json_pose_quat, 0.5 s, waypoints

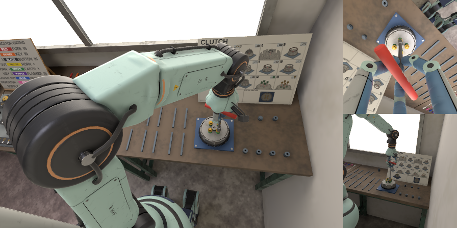R 329 -232 224, 0 0 -100, -17 99 0, 4, tips 0 -9 146, 10 6 146, -9 4 146. Base. Camera 21 -212 810, 45 23 -87, 15 -97 -18
{"arm": {"position": [0.329, -0.232, 0.224], "rotation": [0.000, 0.086, -0.996, -0.001], "gripper": 0.004, "thumb": [0.000, -0.009, 0.146], "index": [0.010, 0.006, 0.146], "middle": [-0.009, 0.004, 0.146]}, "base": [0.000, 0.000, 0.000]}

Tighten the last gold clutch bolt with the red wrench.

{"arm": {"position": [0.331, -0.229, 0.222], "rotation": [0.000, 0.088, -0.996, -0.001], "gripper": 0.000, "thumb": [0.001, -0.001, 0.141], "index": [-0.003, -0.003, 0.137], "middle": [0.005, 0.000, 0.138]}}
